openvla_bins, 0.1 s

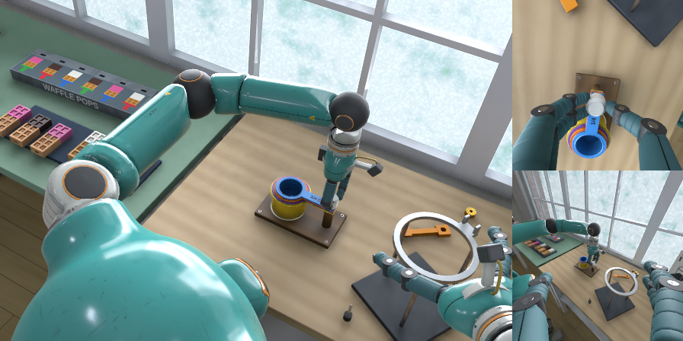R 233 103 728, -11 -40 91, 99 -15 6, 126, tips 0 -75 146, 12 74 147, -12 74 147. L 158 59 1201, -4 70 71, -41 64 -65, 20, tips 0 18 145, 12 -19 146, -12 -18 147. Base. Camera 988, 5 -70 -71

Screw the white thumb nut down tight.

128 128 128 128 128 128 255 128 128 128 128 128 128 128 128 128 128 128 128 126 160 160 10 128 128 128 128 128 128 128 128 128 128 128 128
